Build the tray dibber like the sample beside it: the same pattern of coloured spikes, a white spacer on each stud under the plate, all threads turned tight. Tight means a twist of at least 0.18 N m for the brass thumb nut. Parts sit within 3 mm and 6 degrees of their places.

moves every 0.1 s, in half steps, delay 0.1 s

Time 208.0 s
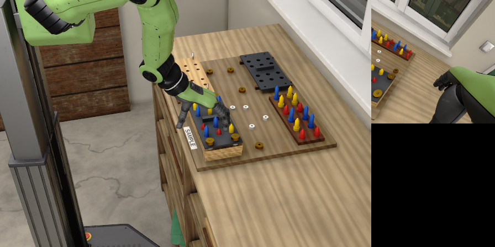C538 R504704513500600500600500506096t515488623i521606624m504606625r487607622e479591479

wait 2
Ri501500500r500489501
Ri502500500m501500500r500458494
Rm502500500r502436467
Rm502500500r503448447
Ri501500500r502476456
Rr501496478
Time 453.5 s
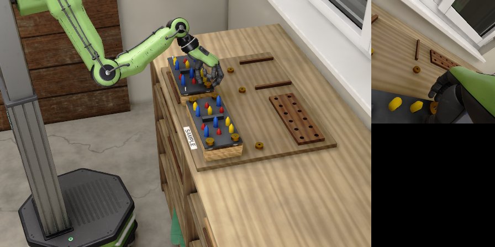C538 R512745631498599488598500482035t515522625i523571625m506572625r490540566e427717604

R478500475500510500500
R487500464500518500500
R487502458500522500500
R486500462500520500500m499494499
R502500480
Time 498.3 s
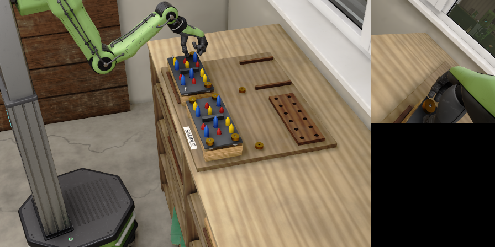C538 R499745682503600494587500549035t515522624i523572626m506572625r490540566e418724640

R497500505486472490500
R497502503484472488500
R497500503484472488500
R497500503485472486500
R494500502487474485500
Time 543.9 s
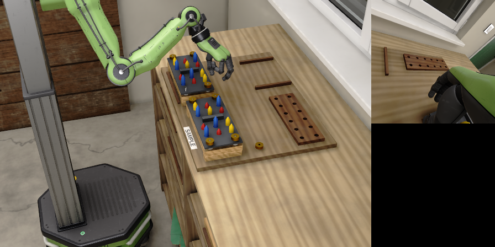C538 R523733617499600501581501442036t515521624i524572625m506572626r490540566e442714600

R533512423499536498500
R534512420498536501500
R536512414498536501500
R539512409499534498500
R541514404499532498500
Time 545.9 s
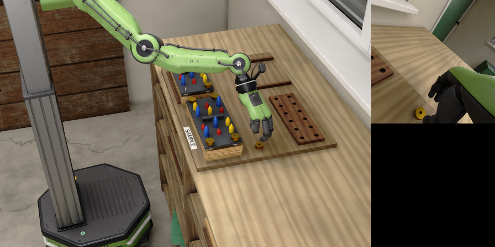C538 R550747557500600500545500410036t515521624i524572625m506572626r490540566e465692594

hold
R501508502e500508500
R501522502e500522500
R500528500e500530500
R500522500e500522500
Re500510500
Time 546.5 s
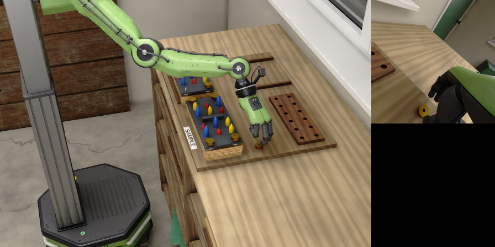C538 R550753557500600500545500411036t515521624i524572625m506572626r490540566e465696594

hold
hold
hold
R500500500
R500502500500498500500
R502510501500496500500
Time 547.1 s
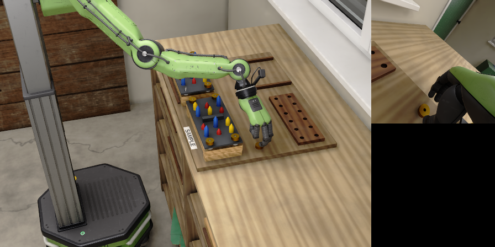C538 R550753557500600500545500411036t515521624i524572625m506572626r490540566e465697594

R502518501500494500500
R502524501500492500500
R502526501500492500500
R501524502500494500500
R501516502500496500500
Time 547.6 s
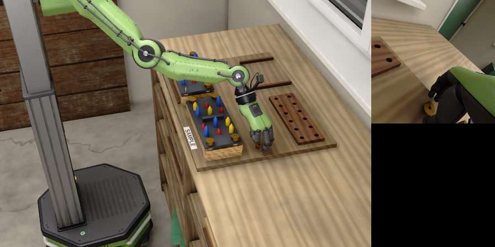C538 R550758557500600500550500414036t515521624i524572625m506572626r490540566e466697595

R498508501
hold
R500500500
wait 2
Rt500505500i500495500m500494500
hold
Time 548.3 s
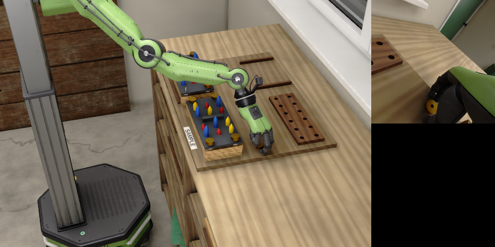C538 R550760557500600500551500414034t515522624i524571625m506571626r490540566e466697596

Ri500495500m500494500
Rt500504500i500495500m500494500
Rt500504500i500495500m500494500
Rt500504500i500495500m500494500
Rt500499500i500495500m500499499
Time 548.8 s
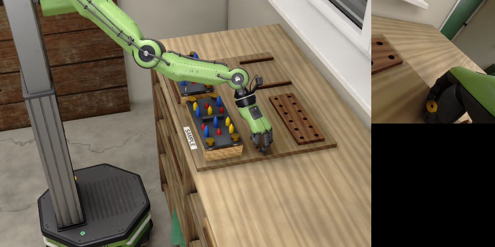C538 R550759557500600500551500414020t515527625i524563626m506562626r490540566e466697596

Rt500502500i500499500m500498499
Rt501507498i500498499m500496498r500500498
Ri500499499m500497499r500500497
R500494500m500497499
R502476499498500501500t500505499i499497499r500500497
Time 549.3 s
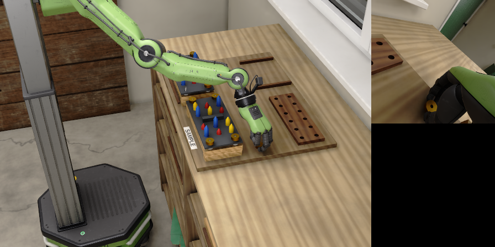C538 R550759557500600500551500414019t515528624i524563625m506561626r490540564e466697596

R506456498496500501500
R506436498496502501500r500501498
R503422503495502504500
R500414515495500504500
R494422533494496502500
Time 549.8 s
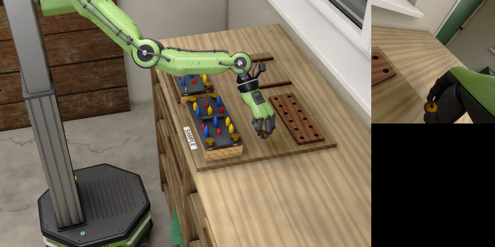C538 R551742558498600496550498414019t515528624i524562625m506561626r490541561e466695592

R483446560492490502500
R474470579492484502500t500507499m500496499r500500499
R466486588494480502500
R463496589496480501500
R458504586498480501500r500501499
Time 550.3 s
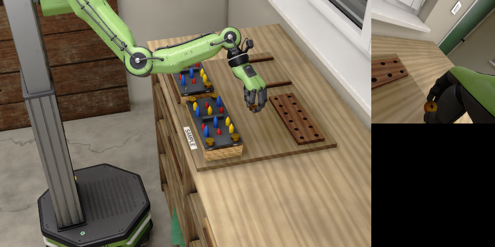C538 R544733577498599490562493422019t515528625i524562625m506561626r490541560e457704591

R452506582500482500500
R447508579501482502500
R442508576502482501500
R437506574502484501500
R434504571504484501500
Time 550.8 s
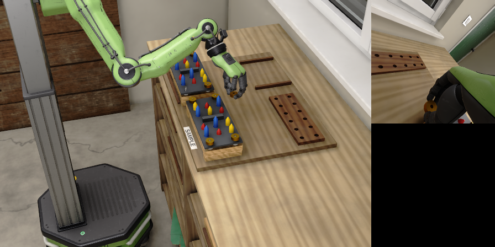C538 R529734598500599490574493433019t515528625i524562625m506561626r490542559e445713592

R430502565504484501500
R427502562504484501500
R424500559505486503500
R422500553507486502500
R419498550507486502500
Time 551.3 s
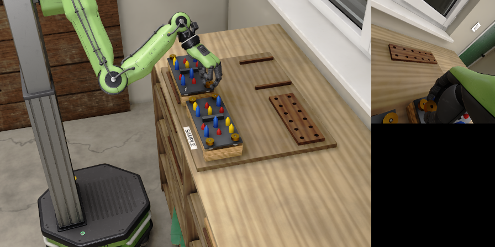C538 R509734613501600493583495444019t515528625i524562625m506561626r490542559e432719591

R420500546507488502500
R426506539507488502500
R442516530507490502500
R469530516507494502500
R491532505
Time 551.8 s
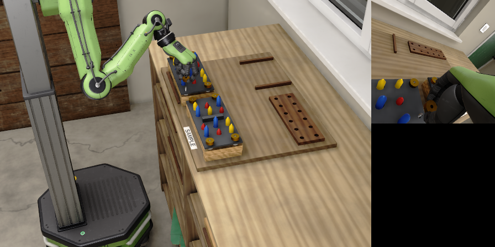C538 R492738622501600499588499452019t515528625i524562625m506561626r490542559e419722591

R501520502
hold
hold
hold
R502506499
R504512499
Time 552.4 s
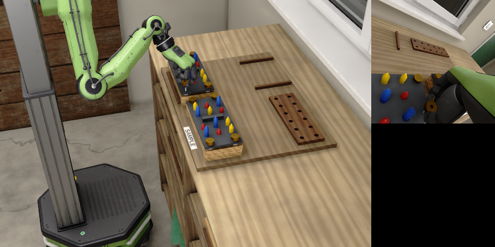C538 R492740622500600500588500452019t515528625i524562625m506561626r490542559e417722591

R502514499500498500500
R500512500
R500508500500498500500
R500502500
hold
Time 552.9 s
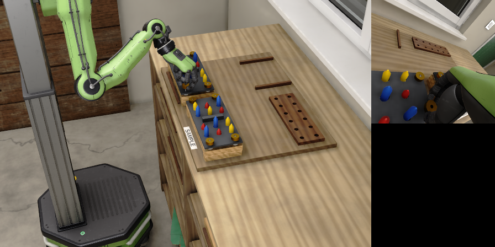C538 R493743621500600500589500454019t515528625i524562625m506561626r490542559e416722590

hold
R500506500500498500500
R500514500500496500500
hold
hold
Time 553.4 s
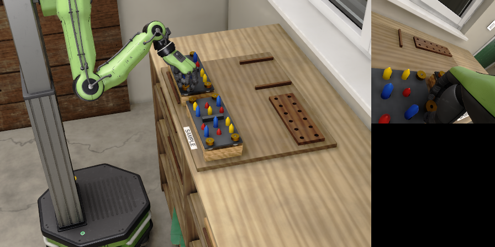C538 R493744622500600500589500455019t515528625i524562625m506561626r490542559e415722590

R501502502
hold
R500502500t500505499i500498500m500498499
Rt500502500i500499500m500499500
Rt500499500i500501500m500501500
Rt500498500i500502500m500502500
Rt500496500i500504500m500503500
Rt500496500i500505500m500504500
Rt500494500i500507500m500510500r500499503
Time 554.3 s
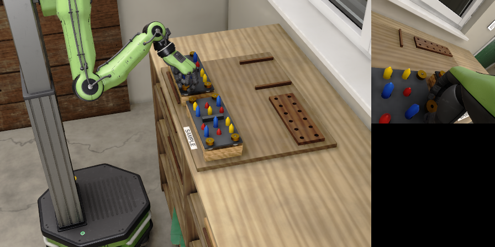C538 R493745621500600500589500455025t515525625i524565626m506564626r490542559e415722590

Rt500497500m500508500r500499505
Rr500499505
hold
Rr500499502
Rt500501500
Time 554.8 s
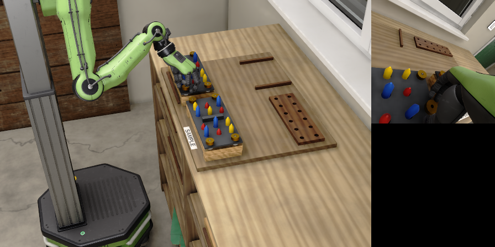C538 R493745622500600500589500455036t515521625i524572626m506572626r490540565e415722590

R500500500498498501500
R501500502492488502500
R501500504489478505500
R501500504485474507500
R501498502487476504500
R497496497492488502500
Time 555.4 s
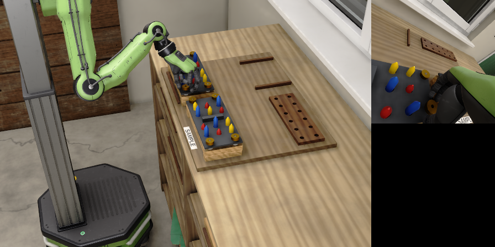C538 R493745622497600491595500470035t515522625i524572626m506572626r490540566e415723591

R495496489496502501500
R495498491
hold
hold
hold
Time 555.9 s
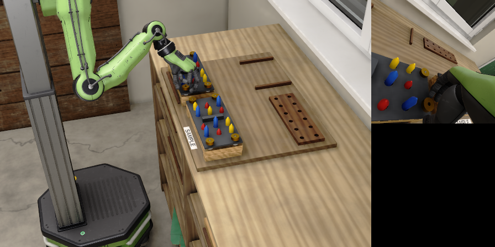C538 R492744620496599488596500471035t515522625i524572626m506572626r490540566e415722590

R502500514500492500500
R503500529500482500500
R503498537500478500500
R502498535500480500500
R489500518
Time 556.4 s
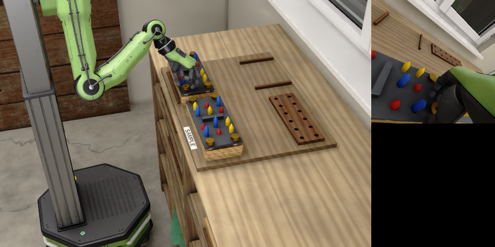C538 R493744627498599488599500484035t515522625i524572626m506572626r490540566e415725595

R478502496500500500500
R480500475500512500500
R489500464500520500500m500499499
R488502460500526500500m499495498
R486502462500524500500m499494498
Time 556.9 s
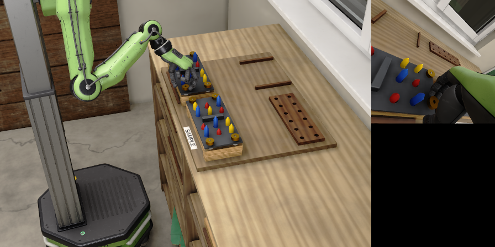C538 R489744620497599489596500472038t515522625i525576626m506572625r490540566e412722589

R503500482
R523500506500498500500i498494499m500499500
R525500526500486500500i499495499m500501500
R514500533500480500500i500499500
R507498536500478500500
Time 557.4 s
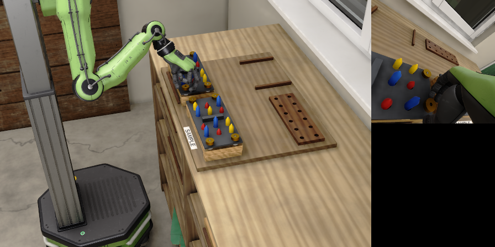C538 R492744623497599489597500477034t515522625i523570625m506572625r490540566e414723592

R502498533500480500500i500502500
R488500516i500501500
R478500496500500500500
R480500477500512500500
R489500464500522500500m500499500
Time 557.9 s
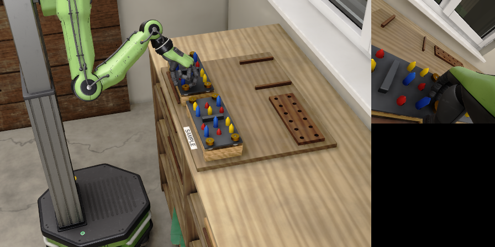C538 R490744625498599488598500483037t515522625i524572625m507576626r490540566e412724593

R487502458500526500500
R486502462500524500500m500494500
R503500482m500497500
R525500505498498501500i499494499m500499500
R527500525500486500500i499495500m500501500
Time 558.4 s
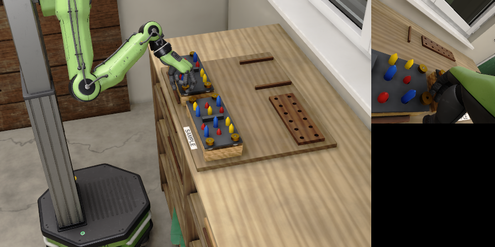C538 R491744620497599489596500472034t515522625i524572625m506571625r490540566e414721589

R514500533500480500500i500499500
R505498536500478500500
R500498534500480500500
R488500516i500501500
R478500496500500500500
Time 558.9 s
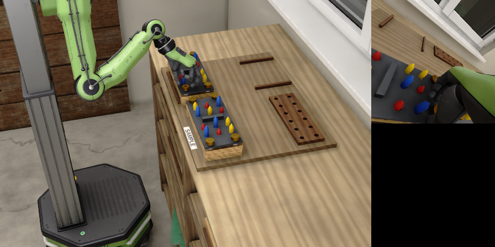C538 R491744627498599488599500486035t515522625i524571625m506572625r490540566e414725596

R480500477500512500500
R489500464500522500500
R487502458500526500500m499495499
R486502462500524500500
R505502482
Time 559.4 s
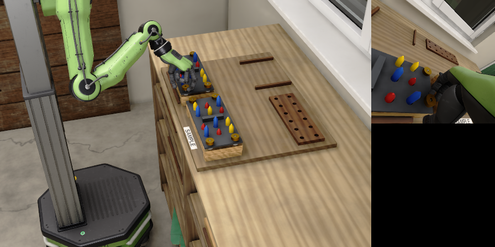C538 R488744619497599489595500469037t515522625i524576626m506571625r490540566e412720587

R525500505498498501500i499494499
R525498526500486500500m500501500
R514500533500480500500i500499500
R505500536500478500500i500501500
R500498534500480500500
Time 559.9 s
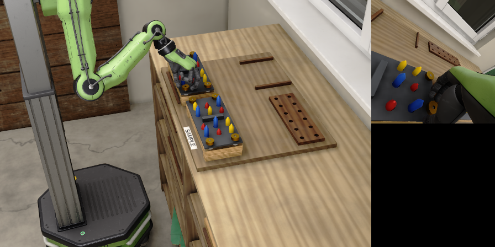C538 R493744625498599488598500481035t515522625i524571625m506572625r490540566e414724594

R488500516
R478500496500500500500
R480500477500512500500
R489500464500522500500m500499500
R487502458500526500500m499495499
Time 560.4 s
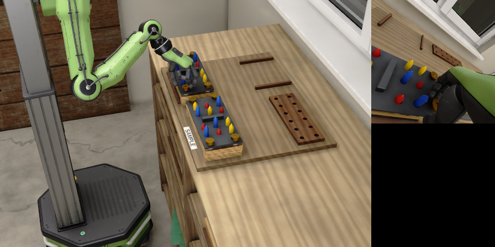C538 R489744622497599489597500476038t515522625i524574625m507575626r490540566e412723591

R486502462500524500500m499493499
R505500482i499495500m500497500
R525500505498498501500i499494500m501500500
R525500526500486500500i500496500m500501500
R514500533500480500500i500499500
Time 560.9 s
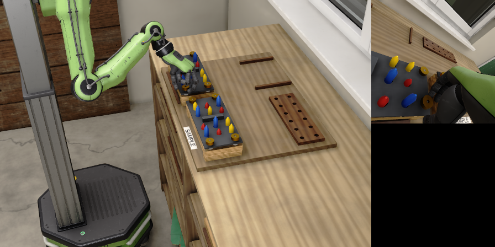C538 R492744621497599489596500473034t515522625i524571626m507571625r490540566e414722590

R505498536500478500500i500501500
R500498534500480500500
R488500516
R478500496500500500500
R480500477500512500500
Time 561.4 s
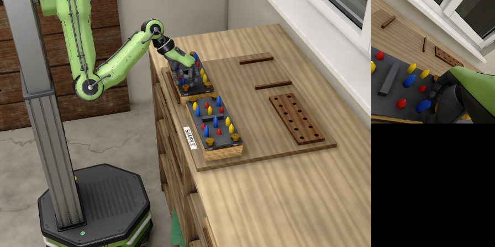C538 R490744626498599488599500484036t515522625i524572626m507574626r490540566e412725594

R489502464500522500500
R487502458500526500500
R486500462500524500500m500494499
R505500482i499496499
R525500505499498502500i499494499m500499500
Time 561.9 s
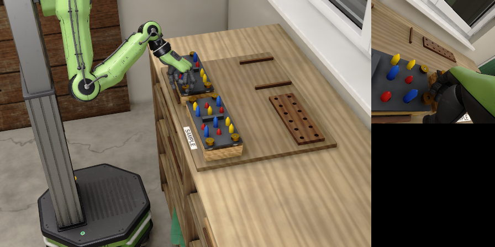C538 R490744619497599489595500469035t515522625i524573625m507571625r490540566e413721587

R525500526500486500500m500501500
R514500533500480500500i500499500
R504500534500478500500
R499500532500480500500i500501500
R488500516
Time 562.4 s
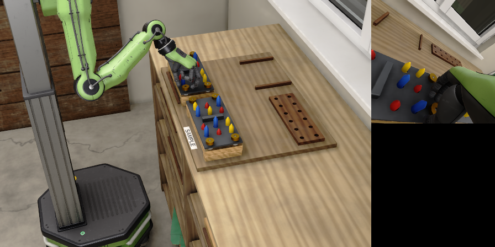C538 R492744626498599488599500485035t515522625i524571625m506572625r490540566e414725595

R478500496500500500500
R480500477500512500500
R489500466500522500500
R487502458500526500500m499495499
R486502462500524500500m499494498
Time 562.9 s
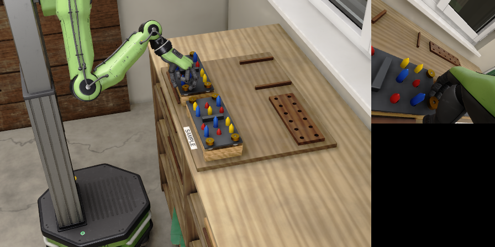C538 R489744621497599489597500474038t515522625i525576626m507574626r490540566e412722589

R505500482
R524500503498500501500i499494500m500499500
R524500511i500496500m500501501
R511500507500498500500i500499500
hold
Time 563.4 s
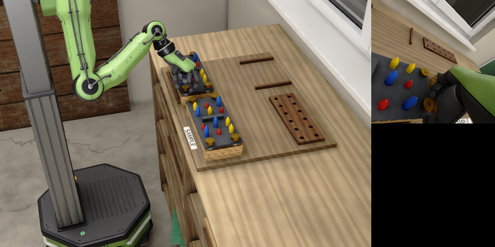C538 R492744620496599489596500471034t515522625i524571625m506572625r490540566e415722590

Ri500501500
hold
hold
R502500514500492500500
R504500528500482500500
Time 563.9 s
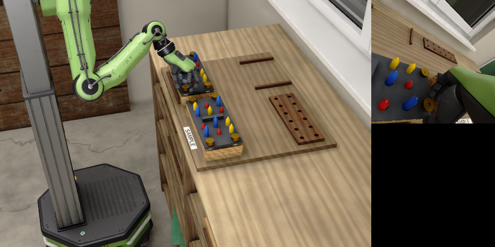C538 R492744621497599489596500473035t515522625i524572625m506572625r490540566e415722590

R505498536500478500500
R500498534500478500500
R488500516
R478502496500500500500
R480500477500512500500
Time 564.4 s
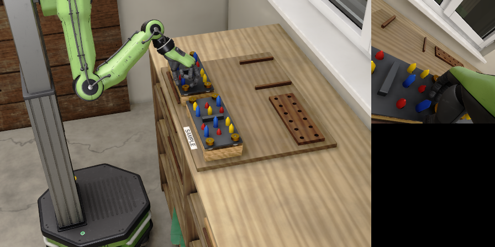C538 R490744626498599488599500484036t515522625i524572625m507575626r490540566e412724594

R487500464500522500500
R487502458500526500500m499495499
R486502462500524500500m499493499
R503502482i499495499m500497499
R525500505498498501500i499494499m500500499
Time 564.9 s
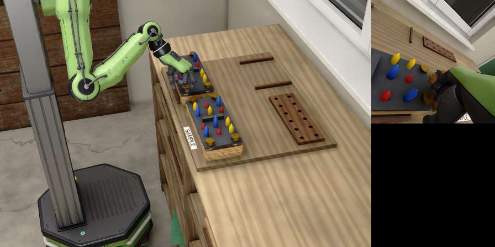C538 R489744619497599489595500469035t515522625i524573625m506571625r490540566e412720587

R527498525500486500500i499495500m500501500
R515498535500480500500i500499500
R505500536500478500500i500501500
R499500532500480500500
R488500514
